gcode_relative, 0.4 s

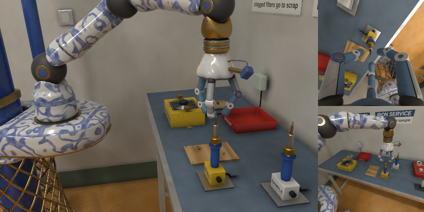R 596 -193 203, 0 0 -100, -97 -25 1, 37, tips 0 -27 147, 23 11 146, -22 15 147. Base. Camera 567 -867 474, -15 92 -35, 99 15 -5

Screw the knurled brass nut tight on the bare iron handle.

G91 G1 X-48.2 Y16.2 Z35.5 A-0.1 B0.2 C15.8 S39.7
M100 (index) -0.3 1.0 0.5
M100 (middle) -0.6 -0.9 0.0
